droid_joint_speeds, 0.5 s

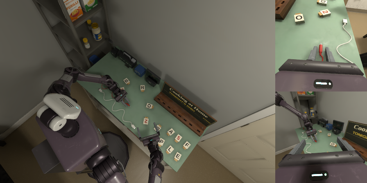R joints -4 72 -42 111 -4 34 -143, 396 -145 229, 38 91 -19, 92 -38 4, 110. L joints 30 45 -70 71 -35 21 -162, 437 140 15, 13 -74 -65, -98 -17 0, 28. Torso joints 931. Base. Camera 170 -288 1389, 27 31 -91, 78 -63 2

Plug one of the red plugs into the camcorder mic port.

[0.00, 0.00, 0.00, 0.00, 0.00, 0.00, 0.00, 0.00, 0.00, 0.02, 0.01, 0.04, -0.01, -0.01, 0.01, 1.00, 0.000, 0.000, 0.000, 0.000]
